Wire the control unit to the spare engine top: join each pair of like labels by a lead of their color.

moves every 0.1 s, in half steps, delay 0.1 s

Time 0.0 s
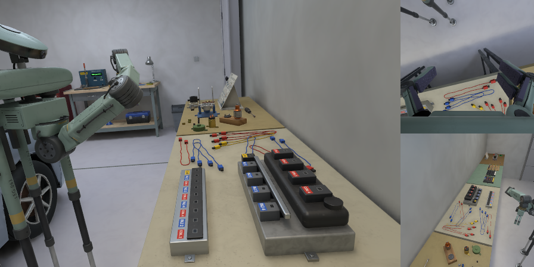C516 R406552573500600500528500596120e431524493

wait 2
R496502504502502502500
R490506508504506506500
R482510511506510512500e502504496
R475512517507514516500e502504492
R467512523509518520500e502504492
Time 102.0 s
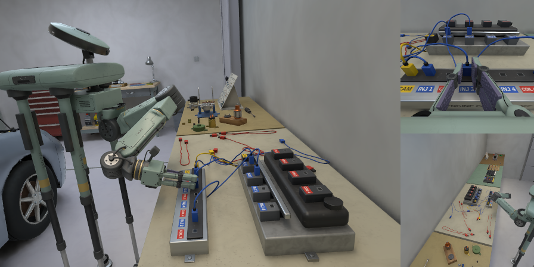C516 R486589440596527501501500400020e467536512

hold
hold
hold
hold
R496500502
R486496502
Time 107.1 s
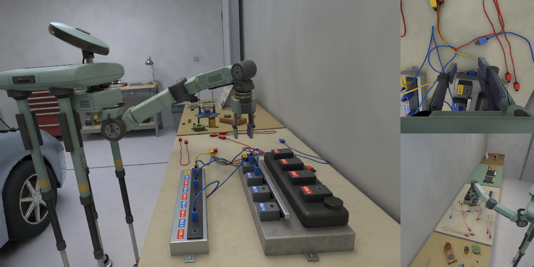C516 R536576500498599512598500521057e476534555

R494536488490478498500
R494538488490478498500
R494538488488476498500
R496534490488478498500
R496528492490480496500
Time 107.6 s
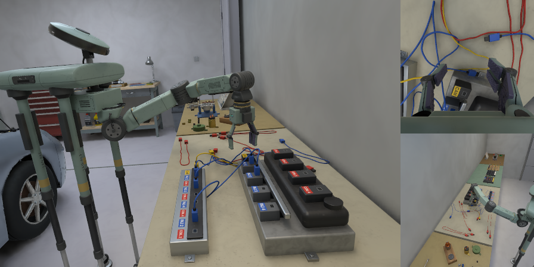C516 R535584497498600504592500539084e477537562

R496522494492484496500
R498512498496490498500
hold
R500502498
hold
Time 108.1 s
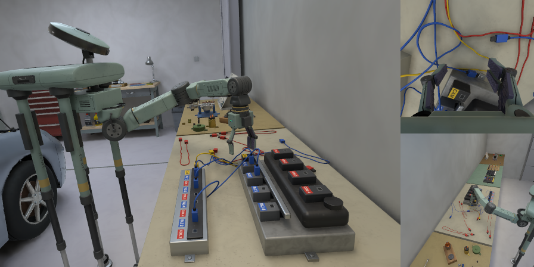C516 R535587496500600500589500546084e476538565

R500500500
R500500500500500500516
R498504490512500506500
R497510480524502513500
R499518470532506515500
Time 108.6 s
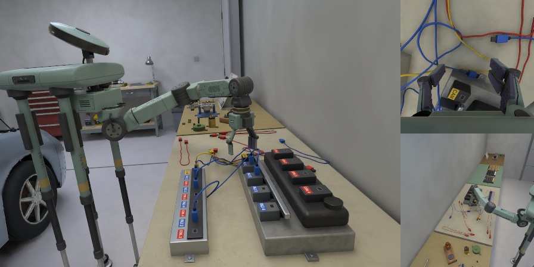C516 R534589494494599511589500545100e478539557

R501524470532508515500
R499526474522506509500
R497526482
R498526492
R498528494
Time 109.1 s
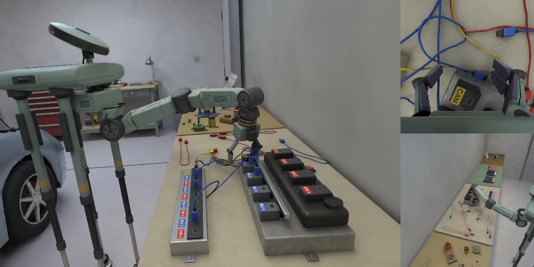C516 R534596489490597523591500542100e479544540

R498532496
R498530498
R500518502
hold
hold
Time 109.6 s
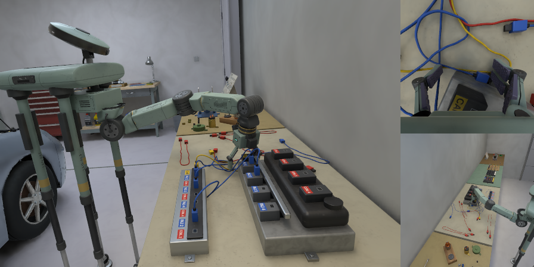C516 R534600489490597523591500542100e480546542

hold
R500506502
R502510506
R504512514
R505508522
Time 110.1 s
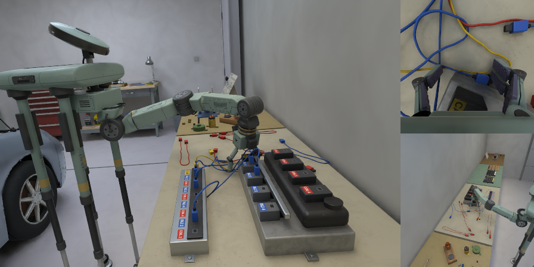C516 R534602491490597523591500542100e480546543

R507504526
R507502526
R505500516
hold
hold
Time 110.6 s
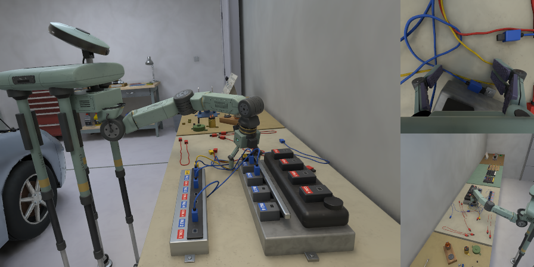C516 R535602495490597523591500542100e480546547

hold
R506498508500500502460
R512496512500500502460
R514496514502500500460
R514496512502500498460
R514496514500500500460
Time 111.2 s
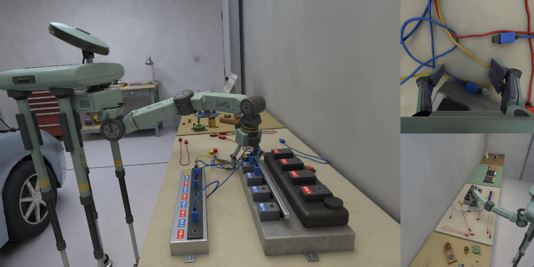C516 R538602497489597524591500542085e480546546

R514496512500500500460
R512498512500500500462
R512500510
R510500510
R508500508
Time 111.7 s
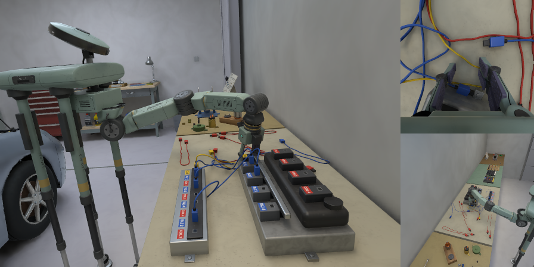C516 R541601500489597523591500542040e480547546

R506500506
R506500504
hold
hold
hold
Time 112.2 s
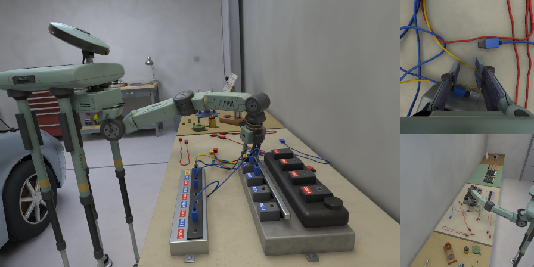C516 R542601502489597523591500542034e480547546

R500494500496504498466
R498486500494508496500
R496476494488512496500
R496472486484516495500
R497476476482518493500
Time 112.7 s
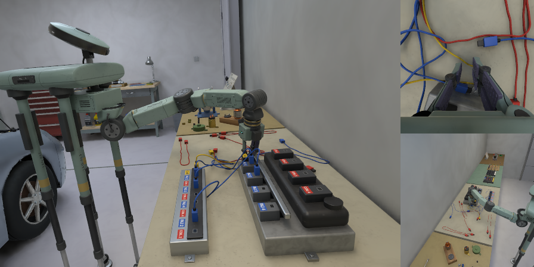C516 R542597500494598517594500535014e480544551

R495484468482518493500
R495492466480518495500
R495496468482516495500
R497498478486514498500
R496500486490510498500
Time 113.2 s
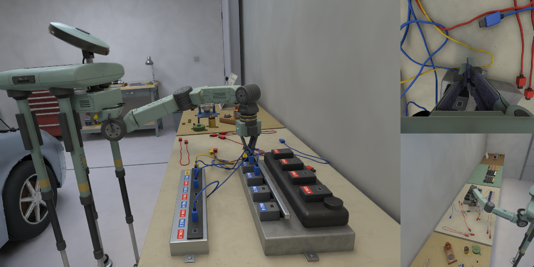C516 R540594493500600502598500520000e479543557

R498510492
R500518496
R502518496
R500512498
R500506500
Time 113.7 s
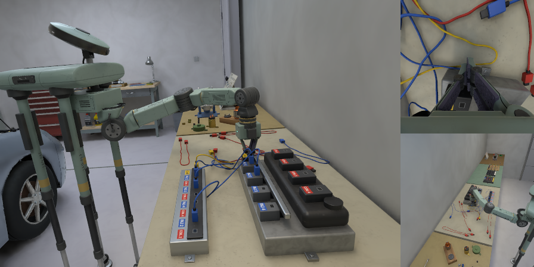C516 R540598491500600500598500518000e480545558

hold
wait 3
R500502500
R500504500
R500506500
R500504502500502500500
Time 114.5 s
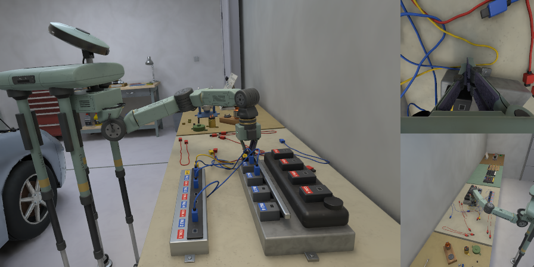C516 R540599491501600500598499518000e480545558

R502504506500508500500
R504504510500518500500
R506504510500526500500
R506504510500534500500
R506504510500538500500
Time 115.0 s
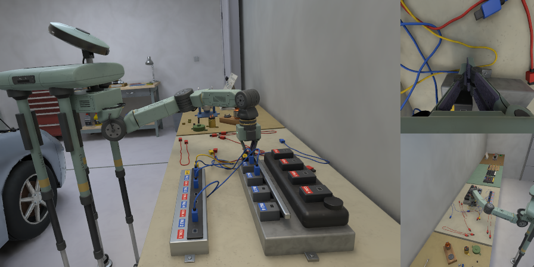C516 R541599493501600500600499504000e480546559

R508504512500540500500
R508504512500540500500
R508504512500540500500
R508504510502540500500
R508504510502540500500
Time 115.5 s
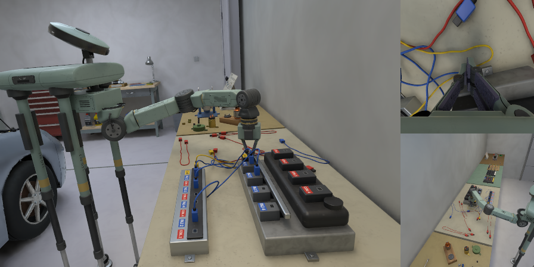C516 R543599496500600499593499465000e480547561

R508504508502540500500
R508504508502540500500
R508504508502540500500
R508504506500540500500
R506504504500540500500
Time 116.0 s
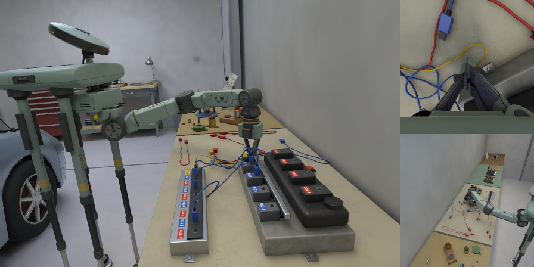C516 R545599498500600499575500434000e480548560

R504502502500530500500
R502502500502514500500
R502502500500504500500
hold
R500502500
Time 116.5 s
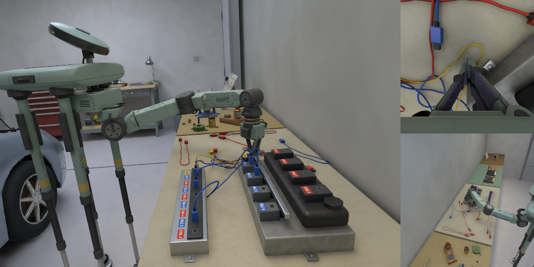C516 R546600498500600499565500424000e480549560

hold
hold
hold
R500496500502500500531
R500492500502498500500
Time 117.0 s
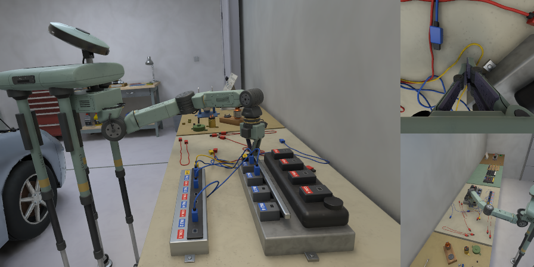C516 R545600498500600499565500424000e480549560

R500492500500494500500
R500494500498486502500
R500494502496476504500
R500492504494466506500
R502490506492462506500
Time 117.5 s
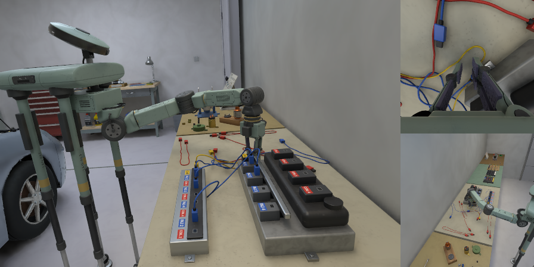C516 R545598498498600498574500433030e480548560

R502488504492462506500
R500490504492462504500
R498490502492462504500
R494490502492462504500
R494490500492462504500
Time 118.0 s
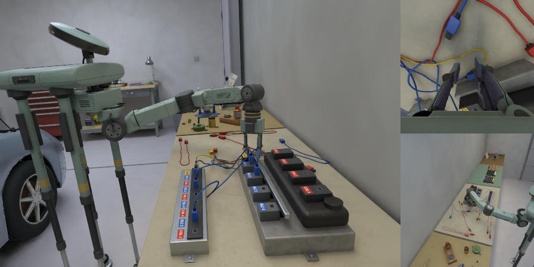C516 R545595499496599489594500465031e479548564

R494492496492462504500
R492494494492462502500
R492496494492462502500
R492498494490462502500
R492500492490462500500
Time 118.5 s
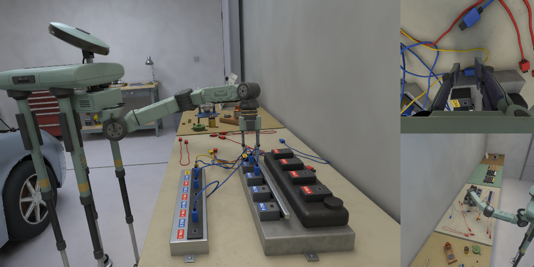C516 R543593498500598480600500499031e478547571

R492500492492462500500
R492500492492462500500
R492502492490462498500
R492502492490464498500
R492502494492464498500
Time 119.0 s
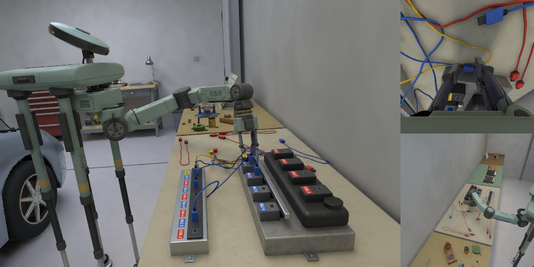C516 R541594496509596474594500533031e475545578

R494502494494472498500
R498500498496482498500e492484508
hold
R500500500
hold
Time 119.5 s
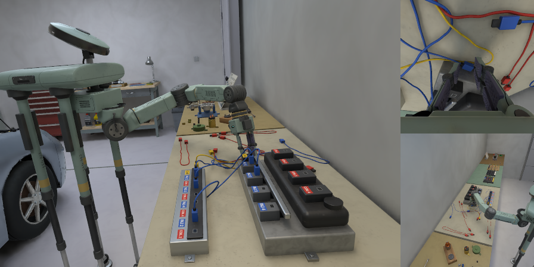C516 R540594495514595473589500546031e473542581

hold
R500500498504504502469
R500500498508508504500
R502502494514512506500
R504502494518516509500
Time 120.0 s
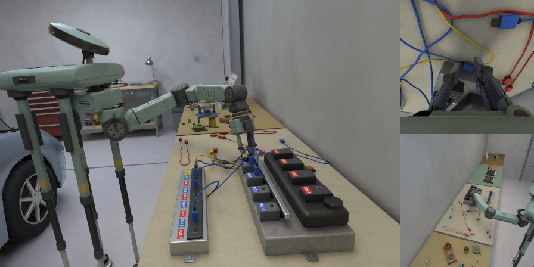C516 R540594495511596476590500543022e475542576

R504502492522518509500
R502502492522518507500
R502502492522520507500
R502502494522518507500
R502502494518514505500
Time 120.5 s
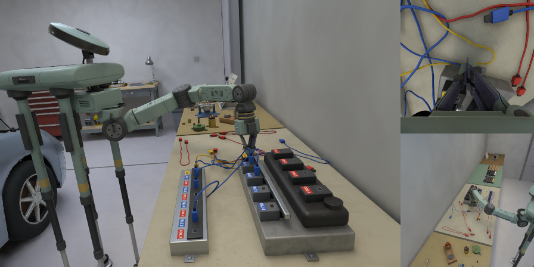C516 R541595493501600495597501526000e478542560

R500504496512508502500
R500510498506504500500
R500516498
R500516498
R500512498
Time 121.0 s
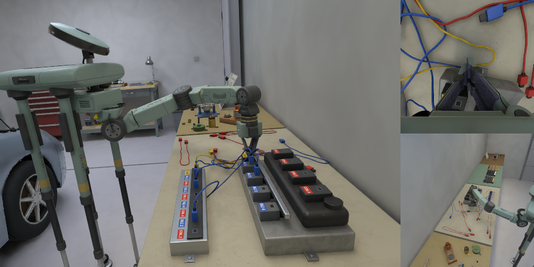C516 R541597492500600500597500522000e479543556

R500506500
hold
hold
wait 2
R500502500
R500504500
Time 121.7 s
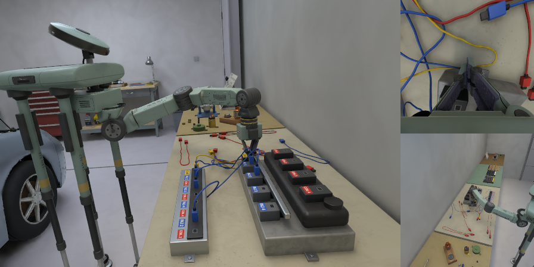C516 R541598492500600500597500522000e479543557

R500504500
R500504502500502500500
R500504506500506500500
R500504512500508500500
R497504516500508500500
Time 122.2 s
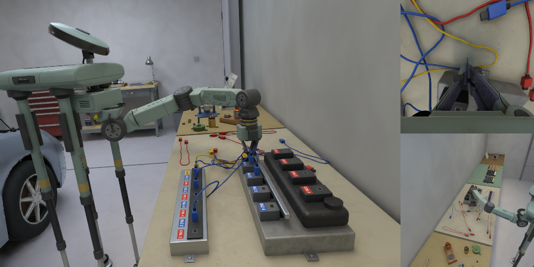C516 R541599493500600500598500520000e479543558

R495506520
R495504522
R497504524
R499504524500494502500
R499502522500490500500
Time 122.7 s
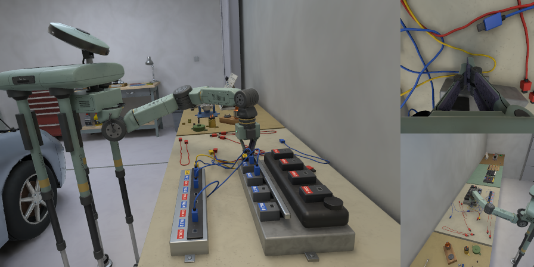C516 R541600498500600500598500519000e478543564

R499500524500488500500
R499502522500488500500
R501502520500488500500
R502504512
R502502504500504500500
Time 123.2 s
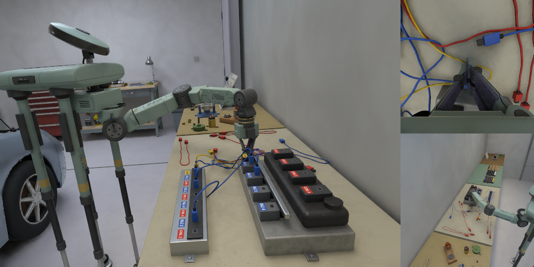C516 R541600503500600500596500528000e477542568

R504504496500514500500
R504504490500518500500
R504504490500514500500
R502502494500508500500
hold
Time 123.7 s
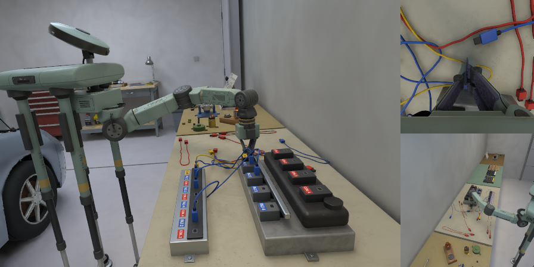C516 R542601502500600500598500517000e478543566

hold
R500496500500500500531
R500490500
R500482500
R500474500
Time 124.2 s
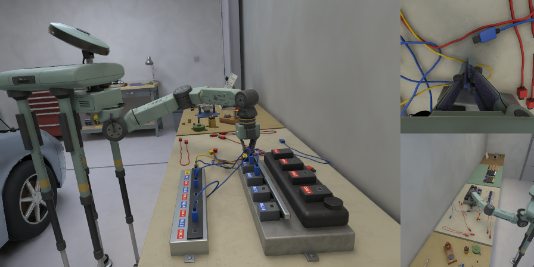C516 R542599502500600500599500517008e478543566

R500464500
R500460500
R500474500
R500490500
hold
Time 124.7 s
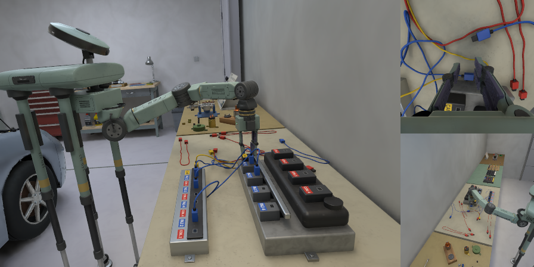C516 R542592502500600500599500517031e477540565

hold
R492480486500500500494
R487462474
R483458465
R485472469502504500500
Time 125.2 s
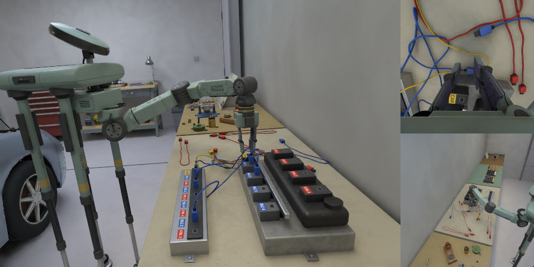C516 R539586497500600500599500517025e476537562

R489484480500522500500
R496494492500548500500
R500500500500576500500
R500502500500596500500
R500502500500606500500
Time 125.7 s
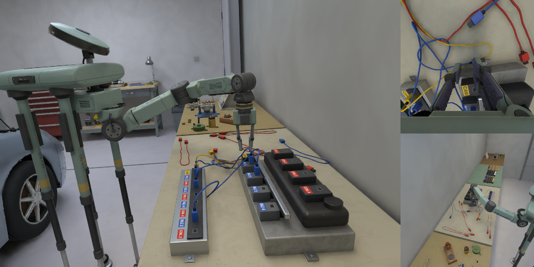C516 R538584495500600500594500467025e477538560

R500500502500610500500
R500500500500612500500
R500500500502614500500
R500500500502614500500
R500500500500616500500
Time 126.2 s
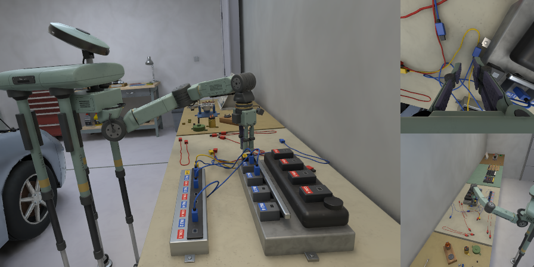C516 R538584495500600501523500403025e478541560

R500502500500616500500
R500500500500614500500
R500500500500614500500
R502500500500614500500
R500500500500616500500
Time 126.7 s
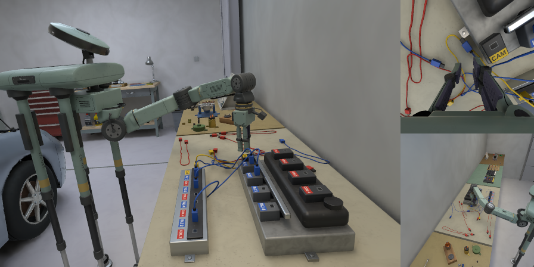C516 R538584495500600500422500438025e479544561

R500500500500616500500
R500500500500614500500
R500500500500616500500
R500500500500614500500
R500500500500612500500
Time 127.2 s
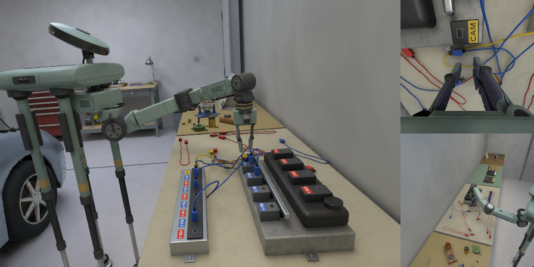C516 R538584495500600499406500535025e479546560

R500500500500612500500
R500500500500608500500
R500500500500596500500
R500502500500582500500
R496506498494558502500
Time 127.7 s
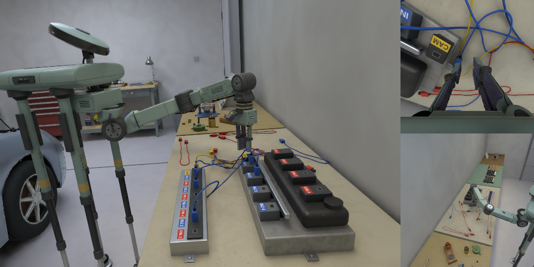C516 R538585495500600499464501593025e480547560

R494508498490534506500
R494510500486522508500
R492510500486520508500
R492512500486522508500
R492510500488522508500
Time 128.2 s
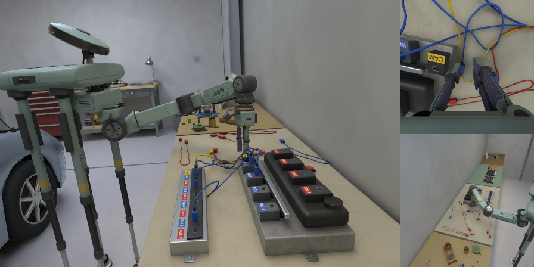C516 R536587495492599488485511598025e480552564

R492510500486520508500
R492510500488518506500
R496506500492512504500
R498502498
hold
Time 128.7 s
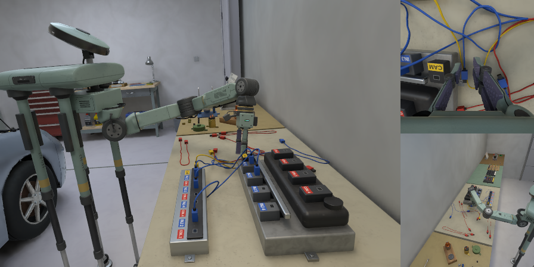C516 R535589495487597482495518598025e481555566

hold
R516508497500500508500
R532518491500500514500
R536526489499500516500
R532528491500502514500
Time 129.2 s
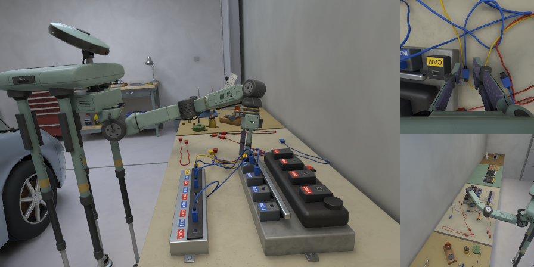C516 R540592493479596481494518598025e482556556

R522528495500502510500
R514528494
R508522496502500502500
R502516496
R500514498
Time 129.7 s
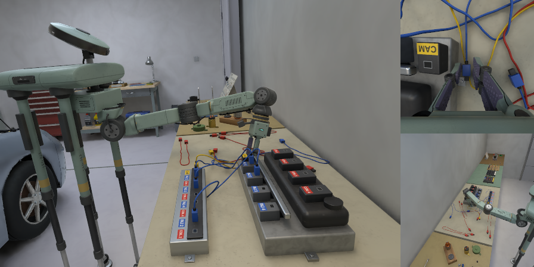C516 R543598492473595482494517598025e483558546

R500514498
R500510500
R500508502
R500506506504500500500
R500506510506500500500
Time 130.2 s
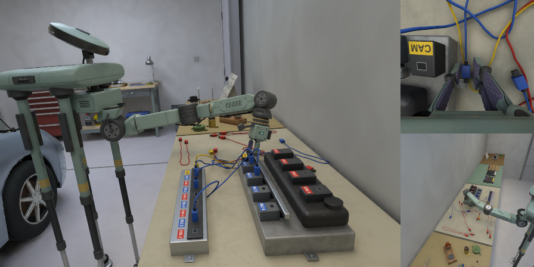C516 R543601493473595484494515599025e483560547

R500504506506500500500
R502502506506500500500
hold
R500500500
hold
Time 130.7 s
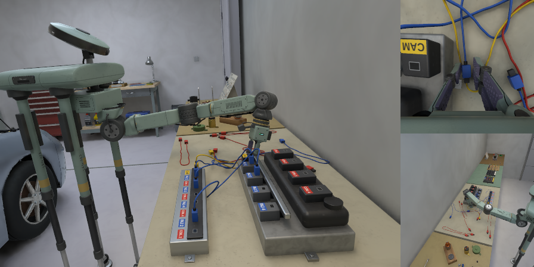C516 R543601494473595487494512599025e483559546

hold
R500500500502498490500
R498500500503496480500
R496498502503494474500
R494498500503494470500
R494500498503492468500
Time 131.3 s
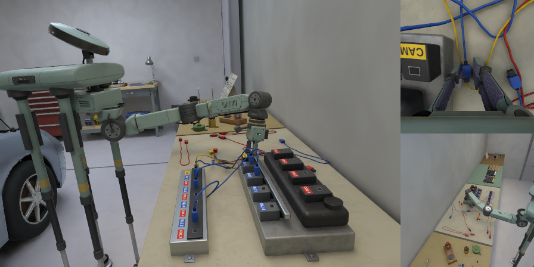C516 R543601493491599488492511599025e482559559

R494500500503492466500
R494500500503494466500
R494500498503494468500
R494502498503494470500
R496502500503494474500
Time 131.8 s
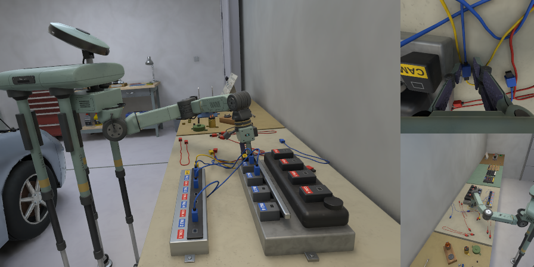C516 R541601493521597492489510599025e480556573

R498500500503496482500
R498500500500498490500
R500500500500500496500
hold
hold
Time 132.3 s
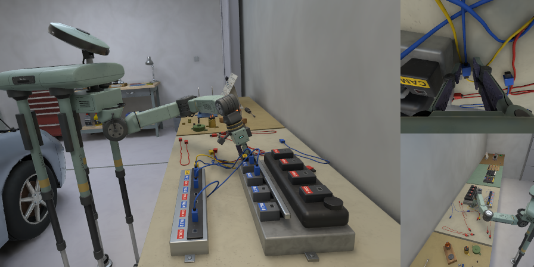C516 R541601493530595493489511599025e479555575

hold
R500500500500500500475
hold
hold
hold
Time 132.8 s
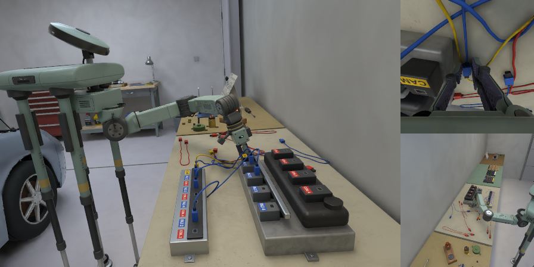C516 R541601493530595493489510599019e479555575

hold
hold
R500496500
R500488502
R500472504500496500500
